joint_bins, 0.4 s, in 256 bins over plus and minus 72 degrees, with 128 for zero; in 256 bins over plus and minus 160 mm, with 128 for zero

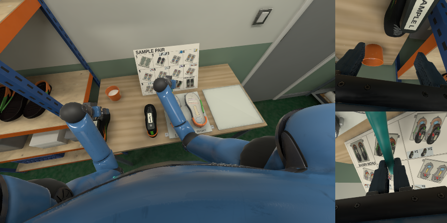R joints -22 20 101 -38 -88 35, 640 -142 116, 63 -41 -65, 44 89 -13, 15. L joints 13 5 139 0 -112 -14, 473 309 144, 51 12 -85, -3 99 13, 94. Torso joints 643. Base. Head -10 60. Camera 96 -12 702, 49 -9 -87, -18 -98 0

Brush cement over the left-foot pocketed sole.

127 111 153 151 129 101 1 128 128 128 128 128 128 255 128 128 128 128 128 128
